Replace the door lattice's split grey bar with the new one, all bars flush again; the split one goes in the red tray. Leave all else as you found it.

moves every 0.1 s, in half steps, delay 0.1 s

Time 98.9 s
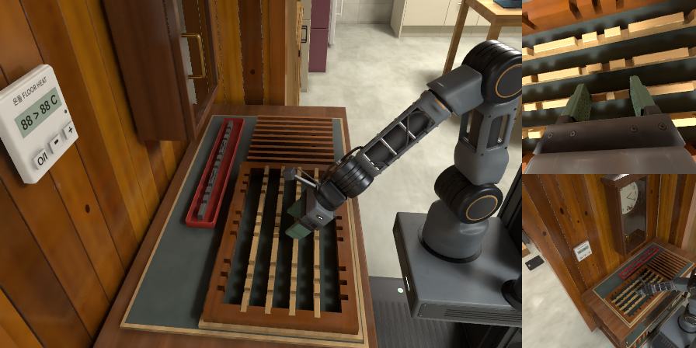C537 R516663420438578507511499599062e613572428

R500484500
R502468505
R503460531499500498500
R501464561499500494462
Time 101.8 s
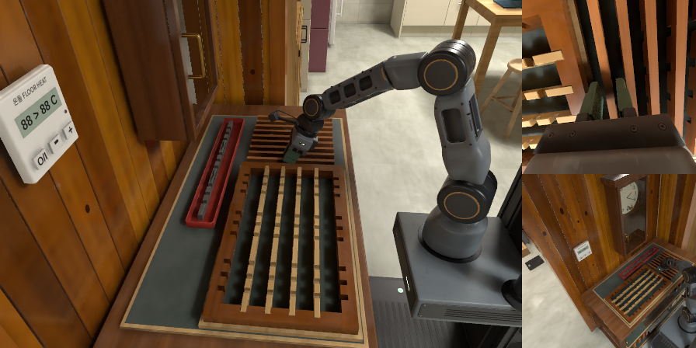C537 R518666494458591506511499599024e598577448

R500498500500500500476
hold
R500500500
hold
hold
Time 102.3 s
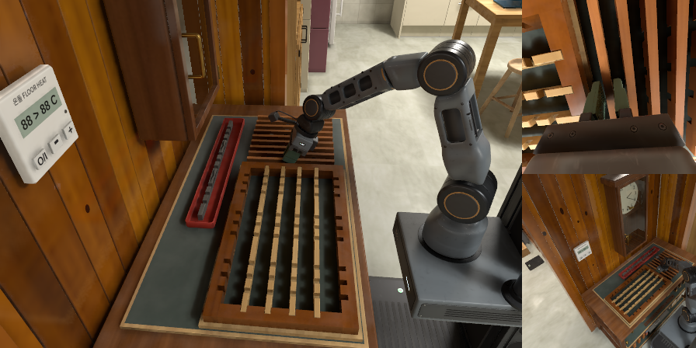C537 R518666494458591506511499599013e598577448

hold
hold
hold
R500484500
R500468500
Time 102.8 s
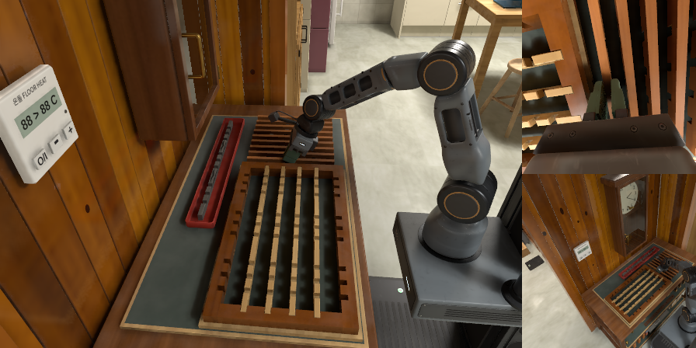C537 R518666494458591506511499599011e598577448

R500458500
R499464498
R499476498
R500490500
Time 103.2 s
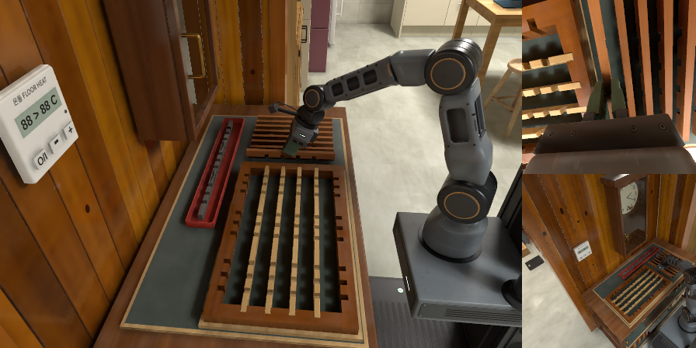C537 R518658494458591506511499599011e601576446

hold
hold
R500490489
R497480473
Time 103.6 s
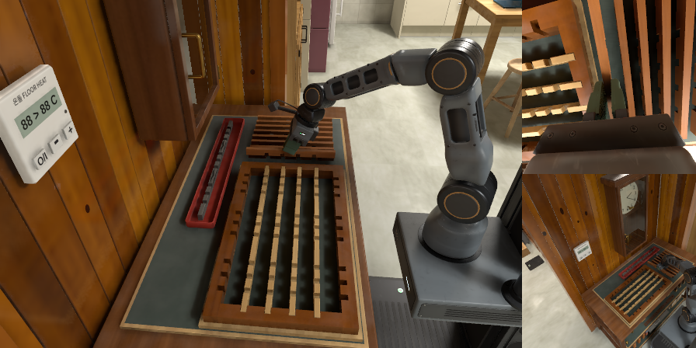C537 R518657494458591506511499599011e601576446

R494478441
R491484414
R489492396
R489498391
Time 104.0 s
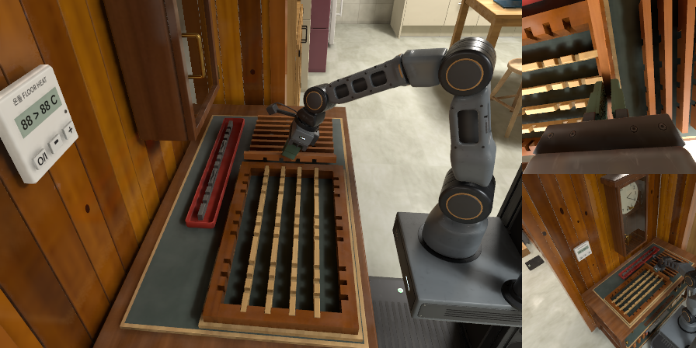C537 R517653480458591506511498599011e605574440

R488500389498498501500
R488500389
R489500387
R489500387
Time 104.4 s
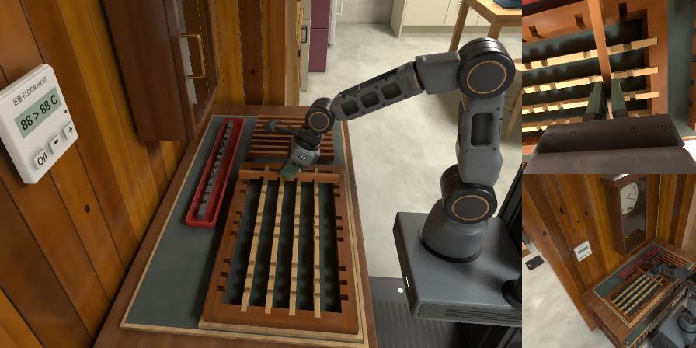C537 R514653456458591506511499599011e609573434

R488500387
R488500389
R488500387
R488500387
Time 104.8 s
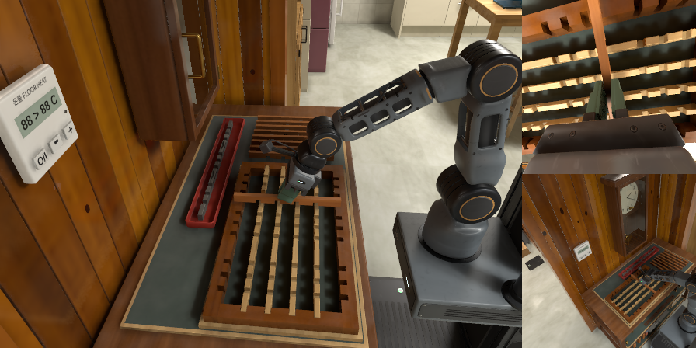C537 R512653432458591506511499599011e610572431

R488500387
R488500387
R488500387
R488500389
